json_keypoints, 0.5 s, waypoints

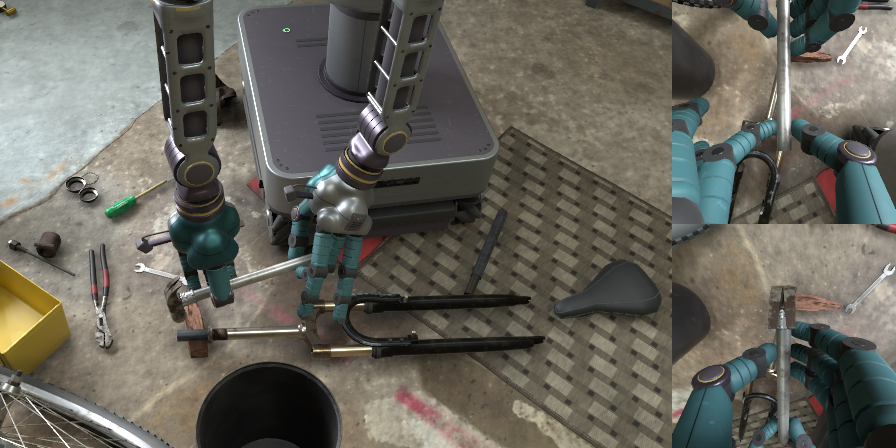R 523 -405 206, 4 4 -100, -98 -17 -5, 15, tips 0 -24 231, 37 20 234, 0 19 234, -37 18 235. L 494 -229 218, 10 -42 -90, -99 -16 -4, 14, tips 0 23 231, 37 -124 232, 0 -19 234, -37 -139 226. Camera 1372 -420 1402, -62 18 -76, 20 98 7
{"right": {"points": [517.9, -410.2, 325.5, 540.1, -401.8, 206.5, 505.9, -407.9, 204.8], "thumb": [0.0, -23.6, 231.2], "index": [36.8, 20.1, 234.4], "middle": [0.0, 19.4, 234.4], "ring": [-36.8, 18.4, 234.9]}, "left": {"points": [481.0, -179.0, 326.3, 476.7, -231.8, 217.3, 510.3, -226.4, 218.7], "thumb": [0.0, 23.0, 230.7], "index": [36.8, -124.4, 231.7], "middle": [0.0, -19.3, 233.5], "ring": [-36.8, -138.7, 226.5]}}

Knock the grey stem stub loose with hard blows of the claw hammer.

{"right": {"points": [513.5, -385.6, 359.0, 534.0, -397.0, 240.8, 513.4, -401.0, 239.5], "thumb": [0.0, -6.5, 224.2], "index": [36.9, 9.2, 230.5], "middle": [0.0, 9.5, 230.7], "ring": [-36.9, 7.2, 230.8]}, "left": {"points": [473.0, -158.2, 312.6, 482.3, -227.9, 214.9, 502.5, -224.3, 216.4], "thumb": [0.0, 6.6, 224.5], "index": [36.9, -124.6, 231.6], "middle": [0.0, 7.2, 222.0], "ring": [-36.9, -141.7, 224.0]}}
